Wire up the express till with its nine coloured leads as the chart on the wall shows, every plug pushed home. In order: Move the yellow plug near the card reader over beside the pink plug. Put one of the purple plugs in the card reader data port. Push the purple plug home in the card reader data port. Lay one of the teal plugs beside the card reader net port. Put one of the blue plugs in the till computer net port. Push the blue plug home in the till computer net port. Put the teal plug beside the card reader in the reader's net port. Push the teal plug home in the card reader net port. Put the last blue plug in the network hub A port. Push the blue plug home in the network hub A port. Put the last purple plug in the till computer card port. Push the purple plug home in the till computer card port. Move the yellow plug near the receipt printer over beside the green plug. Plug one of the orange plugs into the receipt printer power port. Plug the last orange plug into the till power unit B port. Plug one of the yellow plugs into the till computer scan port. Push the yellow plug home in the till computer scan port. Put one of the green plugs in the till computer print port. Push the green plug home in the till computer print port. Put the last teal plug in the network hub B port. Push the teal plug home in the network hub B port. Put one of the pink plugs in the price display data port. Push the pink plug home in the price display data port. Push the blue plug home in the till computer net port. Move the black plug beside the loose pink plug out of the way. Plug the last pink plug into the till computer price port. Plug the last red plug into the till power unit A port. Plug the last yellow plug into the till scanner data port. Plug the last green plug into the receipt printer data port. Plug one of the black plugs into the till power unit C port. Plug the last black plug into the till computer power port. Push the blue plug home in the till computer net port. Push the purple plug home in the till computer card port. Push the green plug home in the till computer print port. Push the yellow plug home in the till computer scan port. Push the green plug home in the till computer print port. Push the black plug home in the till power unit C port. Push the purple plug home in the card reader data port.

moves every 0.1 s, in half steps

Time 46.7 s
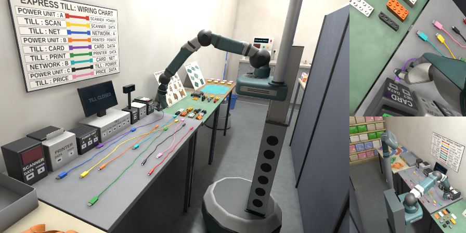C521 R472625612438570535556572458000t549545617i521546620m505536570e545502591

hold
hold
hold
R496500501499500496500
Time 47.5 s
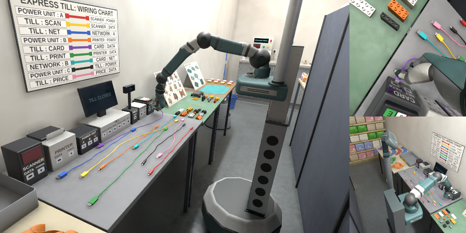C521 R470625613442573535560568457000t549545617i521546619m505536570e544505591

R493500504
R495500503
R494500501
R494500501
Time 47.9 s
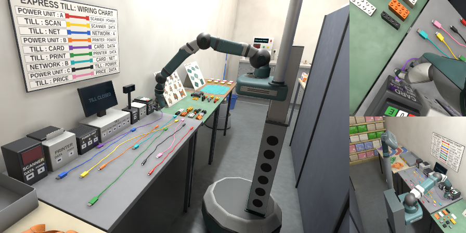C521 R469625613442573535560568457000t549546617i521546619m505536570e544507592

R494498500
hold
R494498501
R495498503
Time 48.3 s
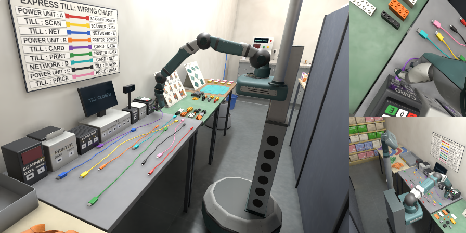C521 R469625613442573535560568457000t549547617i521546620m505536570e544507592

R497498505
R497500505
R495500505
R495498503
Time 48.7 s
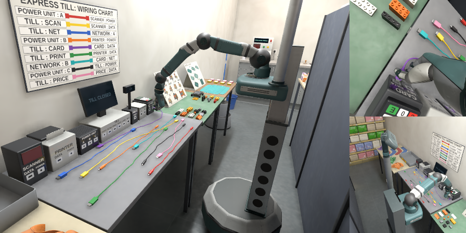C521 R469625613442573535560568457000t549547617i521547620m505536570e544507592

R494498501
hold
hold
R494498500500504500500
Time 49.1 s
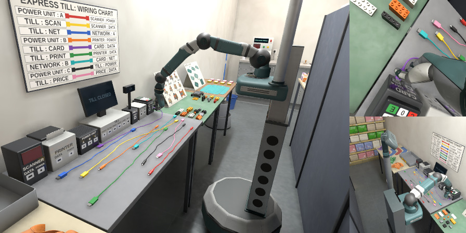C521 R469625613442574535560568457000t549547617i521548620m505536570e544507592

R491498498500508500500
R491498498
hold
R495500503500500502500
